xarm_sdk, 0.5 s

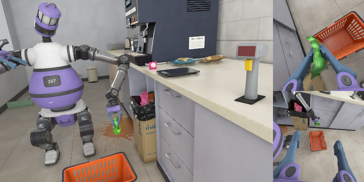R 422 -100 932, 17 83 -53, 98 -21 -2, 100. L 533 391 504, 58 -4 -81, -19 -98 -8, 3. Camera 1588 271 1034, -93 24 -29, 27 96 -7
right.set_servo_cartesian([422.2, -99.7, 932.5, -177.7, -57.7, 75.9])
right.set_gripper_position(850)
left.set_servo_cartesian([532.6, 391.0, 503.8, -174.2, -35.5, -14.2])
left.set_gripper_position(21)

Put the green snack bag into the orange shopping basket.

right.set_servo_cartesian([422.3, -99.8, 932.4, -177.6, -57.7, 75.9])
left.set_servo_cartesian([523.6, 342.3, 393.7, -176.7, -34.4, -17.4])
left.set_gripper_position(11)
